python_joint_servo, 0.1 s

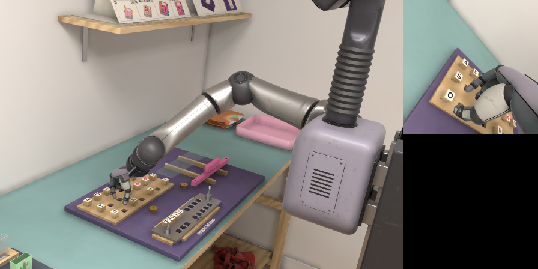R joints 102 12 51 83 64 54 -80, 584 4 88, -1 -1 -100, 98 -19 -1, 17, tips 12 19 104, 13 60 105, 5 36 62, -8 34 55. Torso joints 811. Base. Camera -90 898 726, 41 -84 -36, -87 -48 11
arm.servo_j([1.774, 0.201, 0.882, 1.452, 1.109, 0.935, -1.404])
arm.gripper.move(0.017)
arm.move_thumb(0.012, 0.019, 0.104)
arm.move_index(0.013, 0.060, 0.105)
arm.move_middle(0.005, 0.036, 0.062)
arm.move_ring(-0.008, 0.034, 0.055)
torso.move(0.811)
base.move(0.000, 0.000, 0.000)

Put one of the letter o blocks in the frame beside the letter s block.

arm.servo_j([1.712, 0.201, 0.854, 1.387, 1.042, 0.766, -1.524])
